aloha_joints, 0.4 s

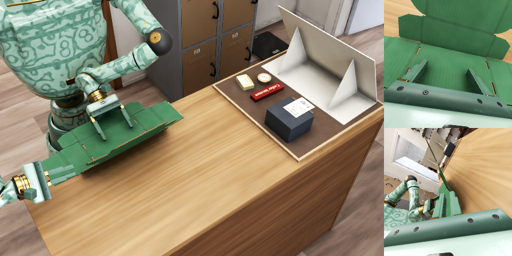R joints 53 24 -17 48 145 -114 -6, 578 -189 107, 1 98 -20, 70 -15 -70, 11. L joints 81 9 -123 116 54 -126 170, 431 27 17, 85 2 -52, 2 -100 0, 93. Torso joints 348. Base. Camera 1378 -310 1052, -57 39 -72, 57 82 0
[1.415, 0.152, -2.141, 2.033, 0.948, -2.203, 2.964, 0.85, 0.920, 0.413, -0.305, 0.830, 2.532, -1.992, -0.108, 0.10, 0.348, 0.000, 0.000, 0.000]

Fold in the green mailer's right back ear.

[1.416, 0.156, -2.149, 2.025, 0.940, -2.155, 2.952, 0.85, 0.930, 0.480, -0.481, 0.930, 2.367, -1.871, 0.299, 0.00, 0.347, 0.000, 0.000, 0.000]
